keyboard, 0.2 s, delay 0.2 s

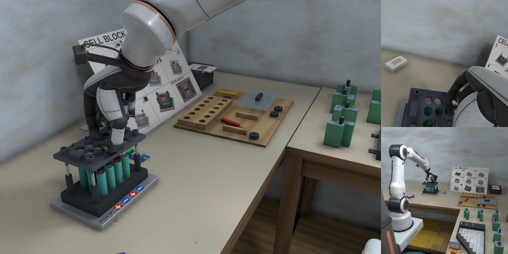R -176 352 633, -11 99 -13, -58 4 82, 15, tips 24 41 155, 25 92 157, 9 64 89, -15 60 80, -31 59 72. Base. Camera 469, 0 44 90, 100 0 0

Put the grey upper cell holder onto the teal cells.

> f5 x15
